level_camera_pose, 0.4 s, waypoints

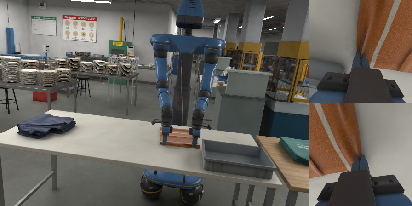R 122 671 1533, 0 100 -1, -8 -1 -100, 6. L 325 672 1529, 0 100 0, 8 1 100, 6. Base. Camera 687, 2 25 97, 100 -8 0
R530668633500600499492499400006 L581668632500600500508501600006 B500500500

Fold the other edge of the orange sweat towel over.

R530667635500600498493498400007 L581667634499600498508502600007
